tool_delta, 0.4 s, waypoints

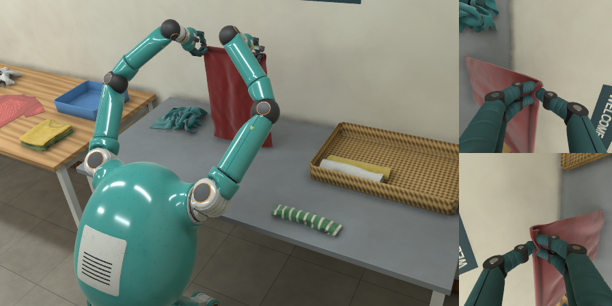R 39 692 1671, 40 59 70, -29 81 -52, 0, tips 0 -7 143, 12 8 144, -12 7 145. L -173 691 1794, 40 59 69, 29 -80 52, 0, tips 0 8 144, 12 -8 145, -12 -8 144. Base. Camera 1153, -5 56 82, 100 10 0

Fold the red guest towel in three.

R503544497489500500500t500519489i500485493m500485493 L503457497510501499500t500480489i500515493m500515493 B500500500
